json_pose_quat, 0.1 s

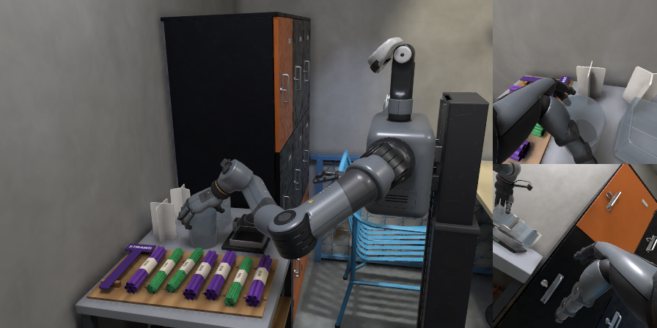R 292 -271 62, 78 1 -62, 62 0 78, 96, tips 17 -13 122, 29 106 123, 6 107 125, -18 107 121. L 638 134 100, 28 -42 -86, -79 -62 4, 96, tips 17 29 114, 29 -107 123, 6 -89 125, -16 -85 121. Base. Camera 74 1252 663, 32 -90 -30, -95 -32 -4
{"right": {"position": [0.292, -0.271, 0.062], "rotation": [0.304, 0.634, 0.639, 0.312], "gripper": 0.096, "thumb": [0.017, -0.013, 0.122], "index": [0.029, 0.106, 0.123], "middle": [0.006, 0.107, 0.125], "ring": [-0.018, 0.107, 0.121]}, "left": {"position": [0.638, 0.134, 0.100], "rotation": [0.132, 0.870, -0.418, 0.224], "gripper": 0.096, "thumb": [0.017, 0.029, 0.114], "index": [0.029, -0.107, 0.123], "middle": [0.006, -0.089, 0.125], "ring": [-0.016, -0.085, 0.121]}, "base": [0.000, 0.000, 0.000]}

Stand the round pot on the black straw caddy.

{"left": {"thumb": [0.016, 0.016, 0.120], "index": [0.029, -0.098, 0.126], "middle": [0.006, -0.086, 0.124], "ring": [-0.017, -0.093, 0.121]}}
